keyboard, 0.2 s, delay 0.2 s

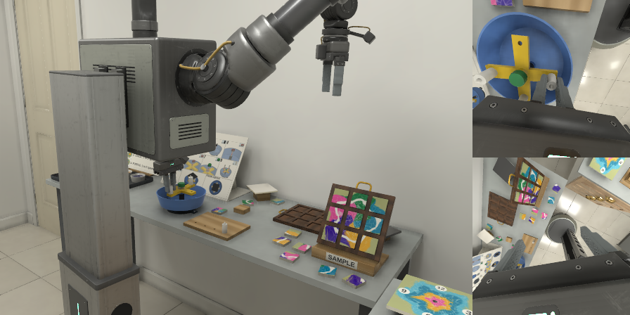R 253 77 1067, 0 100 0, 1 0 -100, 110. L -251 510 1506, 5 100 7, -70 9 -71, 18. Base. Camera 1415, 0 24 97, 100 -2 0

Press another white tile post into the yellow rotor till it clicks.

L> r6 w1 k2 j1 x18
